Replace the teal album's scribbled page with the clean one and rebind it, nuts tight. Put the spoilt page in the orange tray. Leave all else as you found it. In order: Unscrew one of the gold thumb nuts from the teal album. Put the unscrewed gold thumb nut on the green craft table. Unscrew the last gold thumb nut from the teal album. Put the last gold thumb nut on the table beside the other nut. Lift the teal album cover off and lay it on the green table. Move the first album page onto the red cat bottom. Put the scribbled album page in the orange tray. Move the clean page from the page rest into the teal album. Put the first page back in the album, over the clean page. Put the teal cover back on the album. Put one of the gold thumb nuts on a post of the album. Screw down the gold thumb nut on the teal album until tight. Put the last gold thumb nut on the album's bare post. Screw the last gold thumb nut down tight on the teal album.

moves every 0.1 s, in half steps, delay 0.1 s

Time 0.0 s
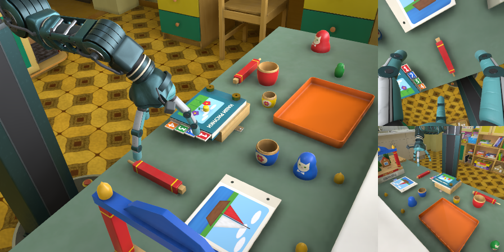C539 R473629403502600498400502502148t500416653i573542653m427542653e401570444

hold
B502500503
B507500512
B514500526
R504502502 B521501540
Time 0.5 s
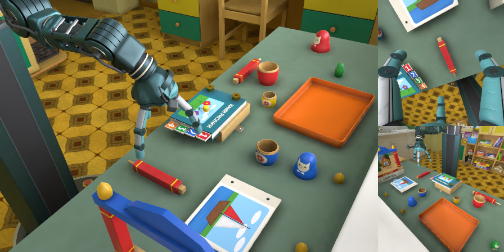C539 R477629406502600498400502499148t500416653i573542653m427542653e404570445

B527501551
B532502560
B536502568
R501500503 B540503575
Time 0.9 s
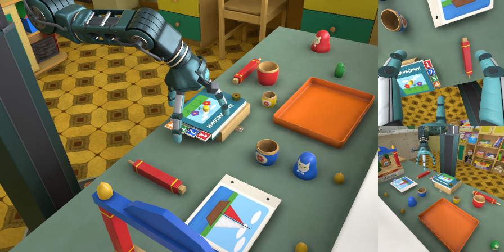C539 R495629420502600498401502485148t500416653i573542653m427542653e414570447

R501500503 B542503578
B544503580
B543503579
B542503577
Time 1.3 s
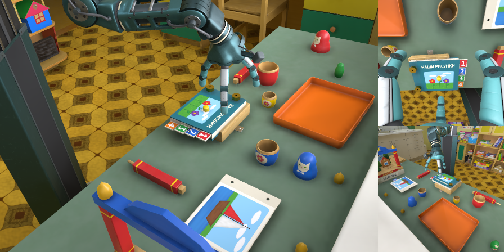C539 R518629446503600499407502463148t500416653i573542653m427542653e434570455

B539503573
B536502565
B531502556
B525502546
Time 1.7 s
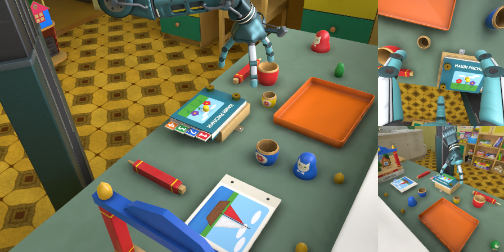C539 R536629477503600499418502443148t500416653i573542653m427542653e453570468

B518501535
R497498496 B512501521
B505501510
R498498495 B502501509
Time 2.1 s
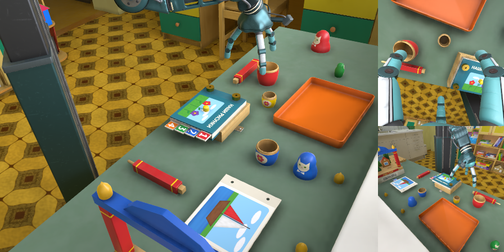C539 R540629488503600499422502438148t500416653i573542653m427542653e458570473

R497498496 B503501519
B506501535
R502502505 B508501549
B510501560
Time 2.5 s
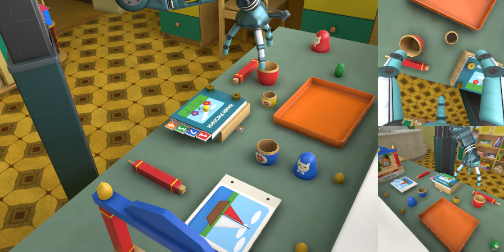C539 R539629496503600500426502433148t500416653i573542653m427542653e458570475

B511501568
R499498502 B512502573
B513502576
B513502577
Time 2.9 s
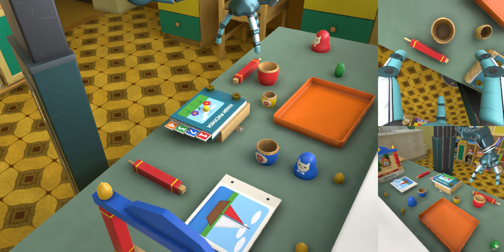C539 R533629526503600501444502417148t500416653i573542653m427542653e460570488

B512502572
B511501567
B510501558
B508501549
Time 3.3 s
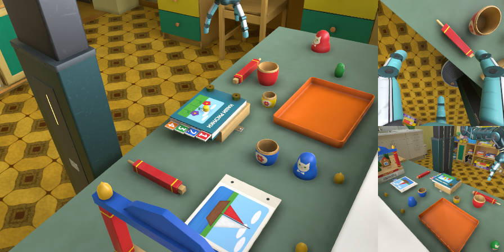C539 R524629550503600501461502408148t500416653i573542653m427542653e459570498

B505501537
B503501523
R502500496
hold
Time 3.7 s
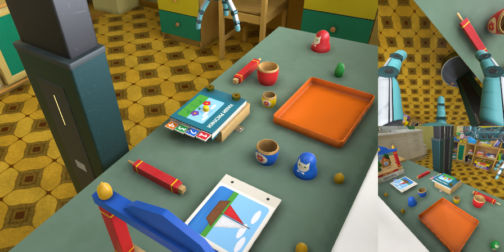C539 R519629558503600501468502405148t500416653i573542653m427542653e458570502

hold
hold
hold
R498502490502498496500t500501500i499500500m501500500 B500500500
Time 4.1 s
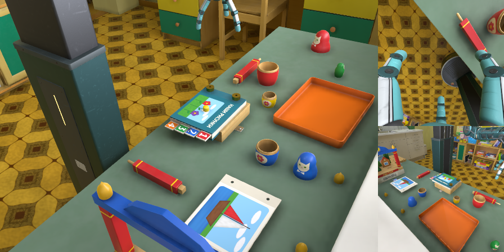C539 R519629558503600501468502405148t500416653i573542653m427542653e458570502

R499502475504498491500t500507500i494497500m506497500
R499504453508496484500t500512500i490494500m510494500
R498504435511492477500t500511500i490494500m510494500
R494508412515488469500t500509500i491495500m509495500
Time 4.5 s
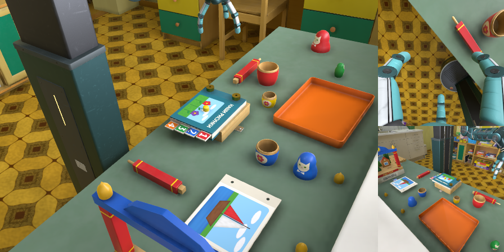C539 R519630551511599505471508405133t500425653i565538653m435538653e453571497

R493510399514488467500t500506500i491495500m509495500
R490510393509488469500t500505500i491495500m509495500
R489510395501488474500t500505500i491495500m509495500
R483510398494488486500t500506500i491495500m509495500
